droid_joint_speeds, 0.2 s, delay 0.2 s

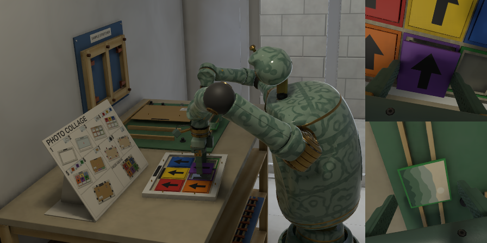R joints 117 89 -82 121 -129 131 -94, 414 -425 63, 0 0 -100, 98 -19 0, 94. L joints 149 13 -120 113 -76 71 52, 441 33 48, 1 -1 -100, -15 -99 1, 79. Torso joints 161. Base. Camera 384 1579 791, 7 -94 -35, -100 -5 -6

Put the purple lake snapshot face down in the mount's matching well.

[-0.12, 0.03, -0.06, 0.03, 0.07, -0.25, 0.14, 0.15, -0.07, -0.02, -0.05, 0.02, -0.06, -0.09, 0.07, 0.34, 0.000, 0.000, 0.000, 0.00]
